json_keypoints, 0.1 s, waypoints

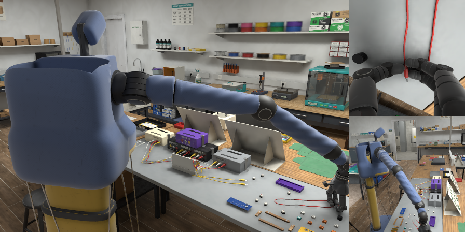R 287 -1208 2, 7 0 -100, 99 9 7, 4, tips 0 -17 157, 15 5 160, -15 15 160. Base. Camera -1071 -642 890, 93 19 -30, 20 -98 -1
{"arm": {"points": [279.0, -1208.1, 121.6, 275.1, -1209.0, 1.0, 299.3, -1206.8, 2.7], "thumb": [0.0, -16.8, 157.2], "index": [15.2, 5.3, 160.0], "middle": [-15.2, 14.7, 160.3]}, "base": [0.0, 0.0, 0.000]}

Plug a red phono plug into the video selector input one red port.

{"arm": {"points": [279.7, -1206.4, 119.0, 277.9, -1207.4, -1.4, 297.8, -1205.6, 0.0], "thumb": [0.0, -13.9, 157.2], "index": [15.2, 4.8, 159.1], "middle": [-15.2, 12.6, 160.2]}, "base": [-0.1, -0.1, 0.000]}
